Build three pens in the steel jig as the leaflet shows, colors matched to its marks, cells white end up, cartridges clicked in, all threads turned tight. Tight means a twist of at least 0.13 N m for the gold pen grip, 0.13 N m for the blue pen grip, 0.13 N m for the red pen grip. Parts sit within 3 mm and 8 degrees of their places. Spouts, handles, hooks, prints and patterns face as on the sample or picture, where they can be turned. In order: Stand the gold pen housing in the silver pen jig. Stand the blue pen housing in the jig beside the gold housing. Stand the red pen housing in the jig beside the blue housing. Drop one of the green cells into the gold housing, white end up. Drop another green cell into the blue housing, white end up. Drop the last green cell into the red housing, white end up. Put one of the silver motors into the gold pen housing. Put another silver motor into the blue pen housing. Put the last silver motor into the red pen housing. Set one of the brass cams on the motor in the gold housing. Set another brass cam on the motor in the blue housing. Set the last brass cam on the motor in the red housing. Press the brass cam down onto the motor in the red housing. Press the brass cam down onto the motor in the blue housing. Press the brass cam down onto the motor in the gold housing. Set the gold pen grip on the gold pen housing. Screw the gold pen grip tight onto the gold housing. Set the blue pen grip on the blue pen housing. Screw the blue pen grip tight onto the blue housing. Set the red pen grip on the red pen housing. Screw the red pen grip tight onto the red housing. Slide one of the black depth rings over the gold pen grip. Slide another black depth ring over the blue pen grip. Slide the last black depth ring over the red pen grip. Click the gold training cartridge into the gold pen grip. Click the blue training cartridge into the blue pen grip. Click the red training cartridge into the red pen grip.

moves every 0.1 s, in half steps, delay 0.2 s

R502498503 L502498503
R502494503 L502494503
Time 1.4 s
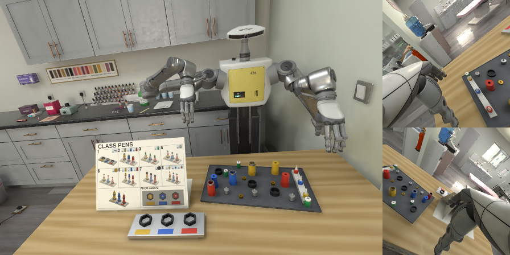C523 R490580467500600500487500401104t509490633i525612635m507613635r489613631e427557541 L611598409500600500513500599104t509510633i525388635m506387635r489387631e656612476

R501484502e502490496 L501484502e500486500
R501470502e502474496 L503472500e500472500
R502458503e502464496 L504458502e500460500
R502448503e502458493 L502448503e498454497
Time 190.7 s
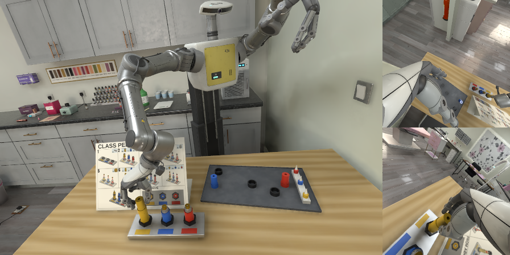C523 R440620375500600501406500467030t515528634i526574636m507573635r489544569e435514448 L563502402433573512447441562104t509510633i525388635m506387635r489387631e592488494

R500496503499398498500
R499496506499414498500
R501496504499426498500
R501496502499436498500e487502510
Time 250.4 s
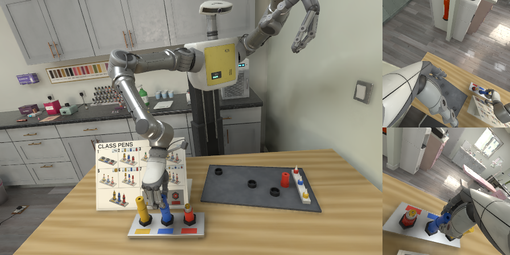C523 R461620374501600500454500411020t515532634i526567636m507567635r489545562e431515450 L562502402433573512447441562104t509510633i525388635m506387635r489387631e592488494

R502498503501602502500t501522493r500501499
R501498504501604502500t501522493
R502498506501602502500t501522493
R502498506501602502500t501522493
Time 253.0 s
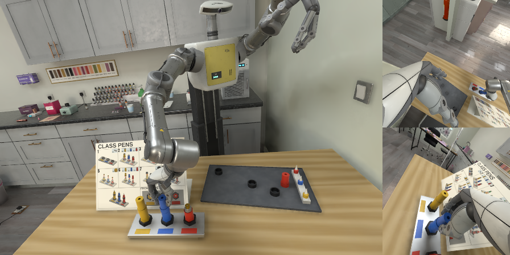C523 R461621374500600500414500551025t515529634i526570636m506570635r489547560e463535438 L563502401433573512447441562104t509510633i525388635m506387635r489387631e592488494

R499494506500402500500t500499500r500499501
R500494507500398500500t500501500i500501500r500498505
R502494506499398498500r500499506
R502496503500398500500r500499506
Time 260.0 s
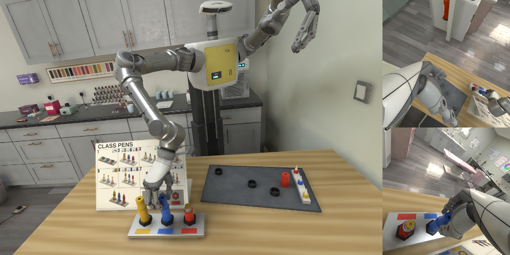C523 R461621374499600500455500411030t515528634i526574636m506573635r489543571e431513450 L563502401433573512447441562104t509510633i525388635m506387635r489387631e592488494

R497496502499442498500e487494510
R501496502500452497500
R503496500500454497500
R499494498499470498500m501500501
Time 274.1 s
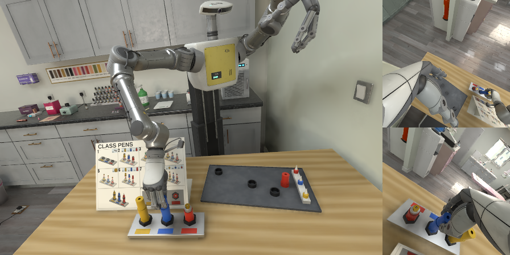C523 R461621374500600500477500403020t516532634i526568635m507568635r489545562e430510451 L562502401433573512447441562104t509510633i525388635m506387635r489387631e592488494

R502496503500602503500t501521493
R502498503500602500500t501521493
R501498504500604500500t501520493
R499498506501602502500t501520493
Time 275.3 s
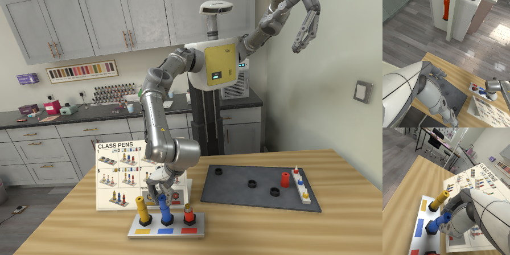C523 R461621374500600500412500547020t516532634i526568635m507568635r489547560e462532438 L563502401433573512447441562104t509510633i525388635m506387635r489387631e592488494

R501496504500500500500t501520493
R501496504500502500500t500510497i499495498m500495498
R501496504500504500500t500500501i500499500m500499500
R501496504500504500500t500499500i500501500m500501500
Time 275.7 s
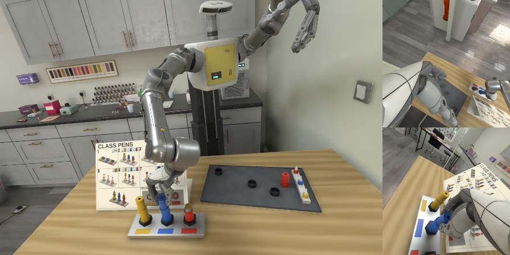C523 R461621374500600500412500547020t516532634i526568635m507568635r489547560e462533438 L563502401433573512447441562104t509510633i525388635m506387635r489387631e592488494

Ri500501500
Rt500500499i500501500m500501500
Ri500502500m500501500
R501496504498478501500t500498500i500504500m500504500
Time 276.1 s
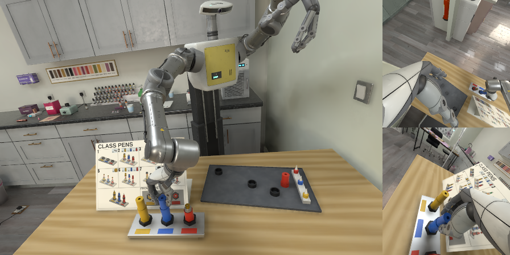C523 R461621374500600500413500549024t515530634i527569635m507569635r489547560e463533438 L563502401433573512447441562104t509510633i525388635m506387635r489387631e592488494

R501496504498440501500t500498500i500503500
R501496504500412500500
R499496506500400500500i499501500r500498505
R501494504500400500500r500497507
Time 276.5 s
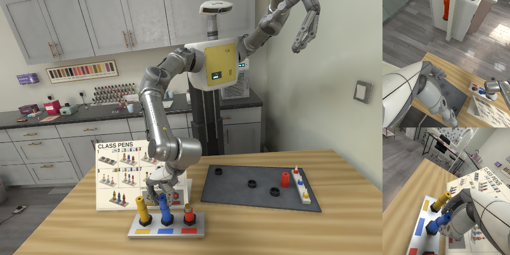C523 R461621374499600500402499522029t515528634i527573635m507573635r489547560e455526439 L563502401433573512447441561104t509510633i525388635m506387635r489387631e592488494

R501496504500400500500r500497507
R502496503502400499500r500499506
R501496504502400499500e443466531
R501496504499400498500
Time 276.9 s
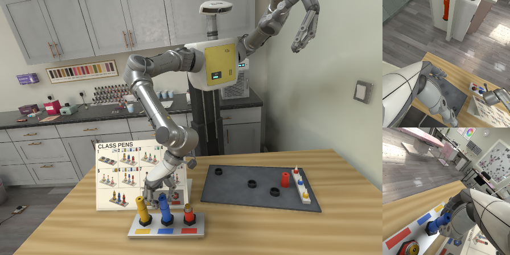C523 R461621374499600500413499451030t515528634i526573635m507573635r489544568e441516444 L563502402433573512447441562104t509510633i525388635m506387635r489387631e591488494

R501496504499400498500r500500501
R500496503499424498500
R497496502499462498500
hold
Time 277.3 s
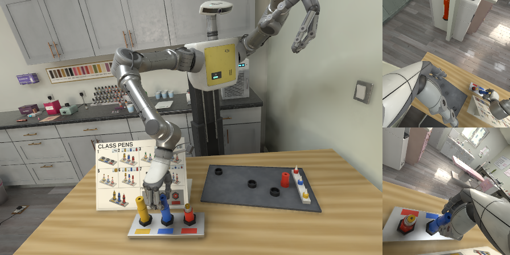C523 R461621374499600500467500406030t515528634i526573635m507573635r489544571e430511451 L563502401433573512447441562104t509510633i525388635m506387635r489387631e591488494

R501498502
hold
hold
hold
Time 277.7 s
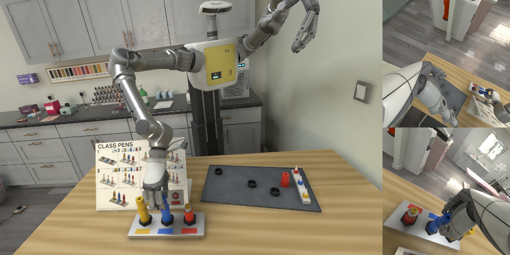C523 R461621374500600500476500403030t515528634i526573635m507573635r489544571e429511452 L563502401433573512447441561104t509510633i525388635m506387635r489387631e591488494

R498496504
R498496504
hold
hold
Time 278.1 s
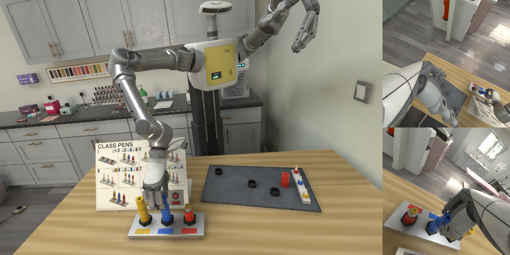C523 R461620374500600500476500403030t515528634i526573635m507573635r489544571e429511452 L563502401433573512447441562104t509510633i525388635m506387635r489387631e591488494

R501496504500494500500t500501500i500498500m500498500
R500496503500490500500t501504500i500495500m500495500
R500496503500492500500i500495500m500495500
Rt501504500i500495500m500495500
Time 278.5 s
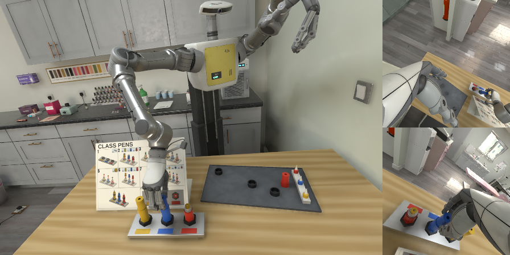C523 R461620374500600500479500402028t515528634i526572635m507572635r489544571e428511453 L563502401433573512447441562104t509510633i525388635m506387635r489387631e591488494

Rt500499500i500499500m500495500
Rt500501500i500498500m500499500
Rt501509498i499495498m500497498r500500499
Rt502516496i499492498m500494497r500500497
R501498504498508501500t501516496
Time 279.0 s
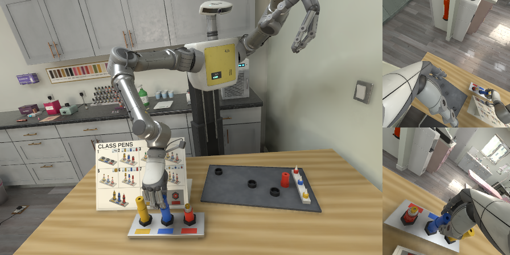C523 R461620374500600500481500402022t515530634i526568636m507567636r489544571e428510453 L563502401433573512447441562104t509510633i525388635m506387635r489387631e591488494

R501498504498520501500t501516496i499492498m500493497r500500497
R502498503500552500500t501516496r500500497
R502498503500582500500t501516495i498491497m499492497r500500497
R502498503500598500500t501517495r500500497e567526456
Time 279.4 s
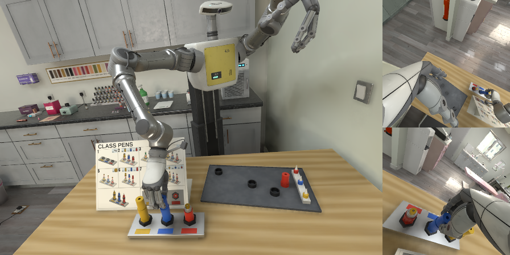C523 R460620374500600500464500407020t515531634i526568636m507567635r489544567e430511451 L563502402433573512447441562104t509510633i525388635m506387635r489387631e591488494

R502498503500600500500t502519494i498490496m499491496r500501497
R501498502501600502500t502521493i498489496m500490496r500501497
R500498503501600502500t502521493r500501497
R501498504500600503500t502521493i498489497m500491496r500501498
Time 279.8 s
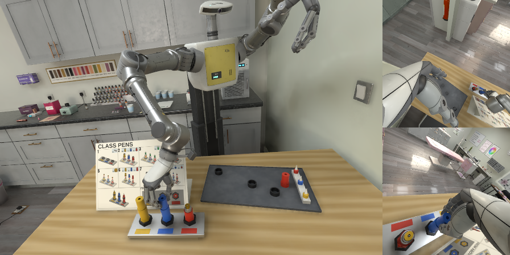C523 R460620374501600500412501453020t515531634i526567635m506566635r489545563e443516444 L563502401433573512447441562104t509510633i525388635m506387635r489387631e592488494

R501500504500594503500t502521494
R504500505500560500500t502521494r500502499
R502500506500524500500t502521493
Rt502521493
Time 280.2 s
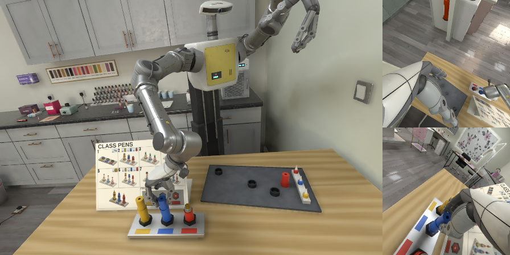C523 R461620374500600500401500513019t515532634i526568636m507566635r489546561e454525439 L563502401433573512447441562104t509510633i525388635m506387635r489387631e592488494

Rt501521493
R500498503t501516495i499491497m500493497
R500498503500502500500t500505499i500497499m500498499
R500498503500504500500t500499500i500501500m500501500
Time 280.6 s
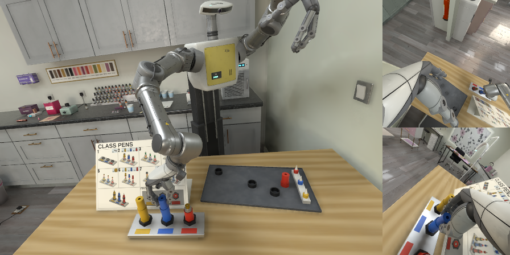C523 R461620374500600500401500515020t515531634i526568636m507566635r489547560e455526439 L563502402433573512447441562104t509510633i525388635m506387635r489387631e591488494

R500498503500504500500
Ri499501500m500501500
Rt500500499i500501500m500501500
R501498504500492500500t500498500i500503500m500503500
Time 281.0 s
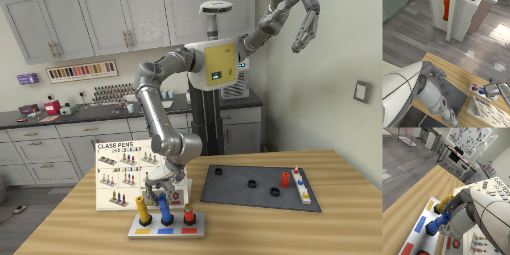C523 R460620374500600500402500517023t515529634i526569636m507568635r489547560e455526439 L563502401433573512447441562104t509510633i525388635m506387635r489387631e591488494

R501498502500458500500t500497500i500504500m500504500
R501496502500420500500i500503500m500502500
R501494504500400500500m500502500r500499501
R500496507500396500500t500501500i500501500m500502500r500498505
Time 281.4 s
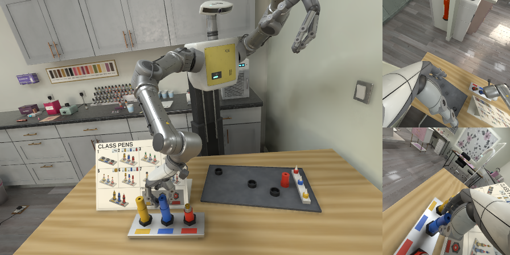C523 R461621374500600500401500488029t515527634i526573636m507571635r489547560e450522441 L563503401433573512447441561104t509510633i525388635m506387635r489387631e592488494

R502496506500396500500r500497507
R501496504500396500500r500497507e443472531
R500496503499394498500r500499506
R501496504499402498500
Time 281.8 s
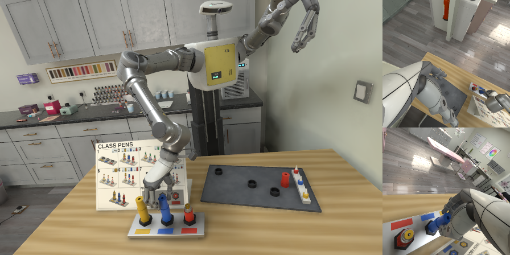C523 R461621374499600501436500423030t515528634i526574636m507573635r489544567e436513447 L563502402433573512447441562104t509510633i525388635m506387635r489387631e592488494

R499496506499438498500
R500496503499476498500r500500501
hold
hold
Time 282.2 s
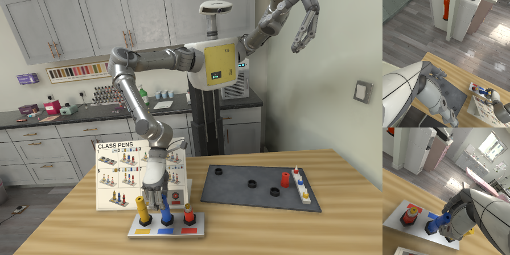C523 R461620374499600500478500402030t515528634i526574636m507573635r489544571e429511452 L562502402433573512447441562104t509510633i525388635m506387635r489387631e592488494

hold
hold
R501496504500494500500t500502500i500496500m500497500
R501496504500490500500t501504501i500494500m500495500
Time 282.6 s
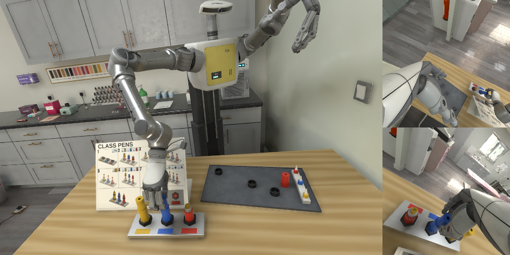C523 R461620374500600500478500402030t515528634i526574636m507573635r489543571e429511452 L563502401433573512447441561104t509510633i525388635m506387635r489387631e592488494

Ri500494500
Rt500501500i500494500m500495500
R501498504500498500500t500499500i500499500m500495500
Rt501504499i499498499m500499500
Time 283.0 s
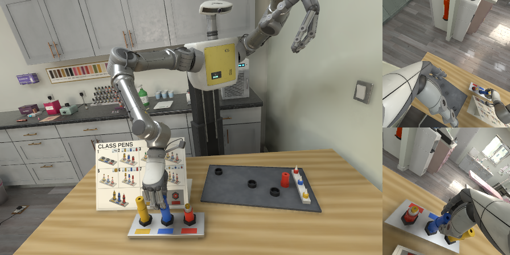C523 R461620374500600500483500402023t515529635i526568636m507568636r489543571e428511453 L563502402433573512447441562104t509510633i525388635m506387635r489387631e592488494

Rt501513497i499495498m500498498r500500499
R501498504500502500500t502521494i499491497m500495497r500500497
R501498504500508500500t502518495m500494497
R501498504498520501500t501517495m500493497r500500497
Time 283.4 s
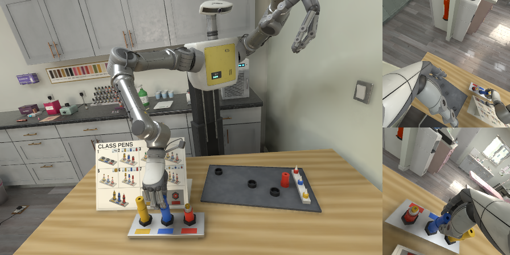C523 R461620374500600500483500401021t515531634i526568636m507568635r489544570e428511453 L563502401433573512447441562104t509510633i525388635m506387635r489387631e592488494

R502498503500552500500t501516495r500500497
R502498503500582500500t502518495i498490497r500500497e552516466
R502498503500596500500t502519495m499492497r500500497
R501498502500600503500t502521494i497489497m499491497r500501497
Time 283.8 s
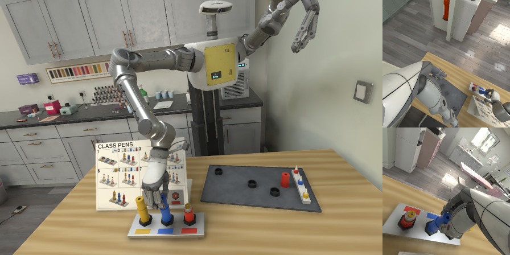C523 R461620374501600500443500418020t515532634i527567636m507568635r489544565e433512449 L563502402433573512447441562104t509510633i525388635m506387635r489387631e592488494

R501498502500602503500t502522493i497488496m499491496r500501497
R501498504501600502500t502522493r500501497
R501500504500600500500t502522493r500501498
R501498504500594500500t502522493
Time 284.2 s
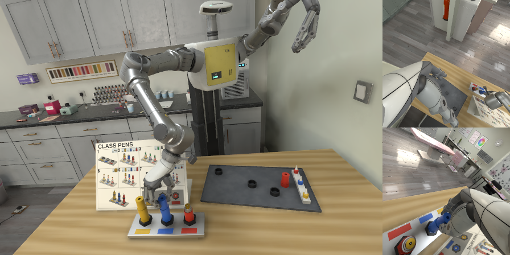C523 R460620374500600500405500468020t515532634i525567636m506567635r489545562e446519442 L563502401433573512447441562104t509510633i525388635m506387635r489387631e591488494

R501498504501560502500t502522493r500502499
R501498504501522502500t502522493
R501498504t502522493m500492497
Rt502522493
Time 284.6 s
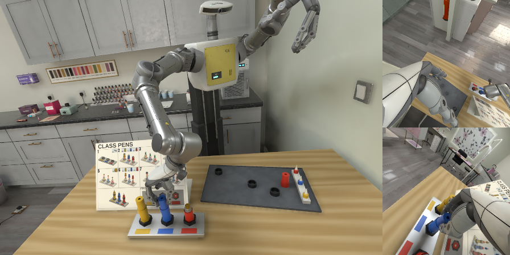C523 R461620374500600500401500513020t515532634i525567636m506567635r489547560e454525439 L563502401433573512447441562104t509510633i525388635m506387635r489387631e592488494

R500498503500506500500t502526491i498486495m500490496
R500498503500534500500t504536485i497481493m499485493
R500498503498560501500t504537484i497480492m499484492
R502498503498546501500t504537484
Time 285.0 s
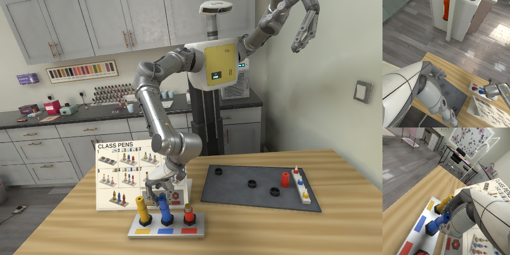C523 R460620374500600500402500522019t516532634i526567636m506567635r489547560e456527439 L563502402433573512447441562104t509510633i525388635m506387635r489387631e592488494

R502498506500518500500t504537484
Rt503537484m500484493
R499498506t503537484
Rt503537484
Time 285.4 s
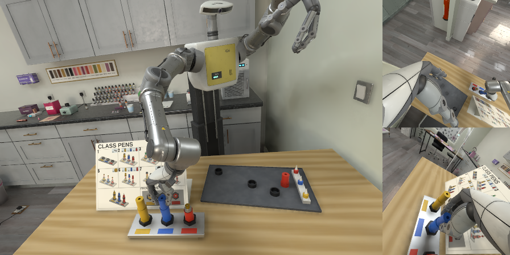C523 R461620374500600500409500542018t516533634i526567635m506567634r489547560e461531438 L563502401433573512447441562104t509510633i525388635m506387635r489387631e592488494

Rt503537484
Rt502529490i497484495m500488495
R500498503500502500500t500510497i499495498m500496498
R500498503500506500500t500499500i500501500m499500500
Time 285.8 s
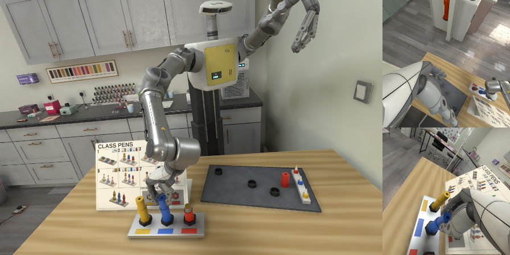C523 R461620374500600500409500542019t516532634i526567636m506567635r489547560e461531438 L563502401433573512447441562104t509510633i525388635m506387635r489387631e592488494

Rm500501500
Ri500501500
Rt500500499i500501500m500501500
R499498506498492501500t500498500i500503500m500503500
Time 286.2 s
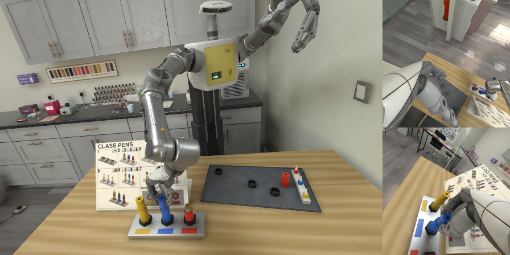C523 R461621374500600500410500544023t515530634i526569636m506568635r489547560e462532438 L563502401433573512447441562104t509510633i525388635m506387635r489387631e591488494

R501498504498460501500t499497500i500505500m500506500r500499503
R500496503500424500500r500497506
R501494504500406500500i499502500m500502500r500497507
R500494507500402500500t500501500r500498507
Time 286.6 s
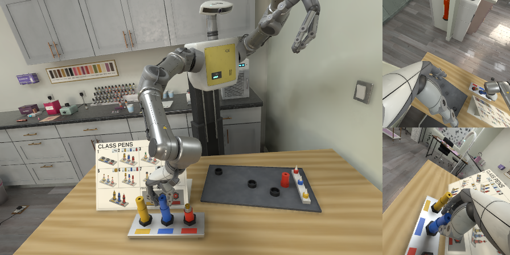C523 R460621374500600500402500518030t515527634i526573636m506574635r489545563e456527439 L563503401433573512447441561104t509510633i525388635m506387635r489387631e592488494

R502494506500402500500t500501500
R501496504500402500500r500500503
R502496503500400500500e445464530
R501498502500402500500
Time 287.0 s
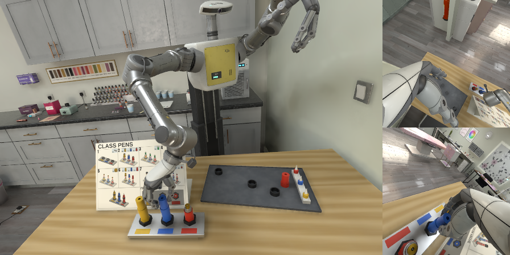C523 R461620374499600500415499448030t515528634i525574636m506573635r489543570e442517444 L563502402433573512447441562104t509510633i525388635m506387635r489387631e592488494

R501496502500402497500
R500496503500406497500
R498496504499422498500
R498498504499440498500
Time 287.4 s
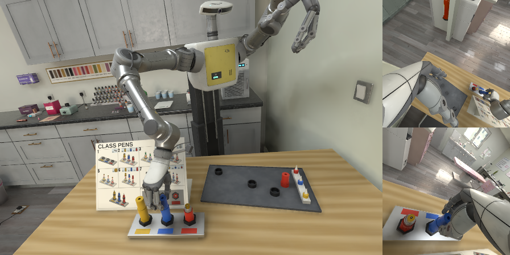C523 R461621374499600501470500405030t515528634i525574636m506573635r489543571e430511451 L563502401433573512447441562104t509510633i525388635m506387635r489387631e591488494

R500496503500450497500e495496504
R501496502500456497500
R500494497497472500500
hold
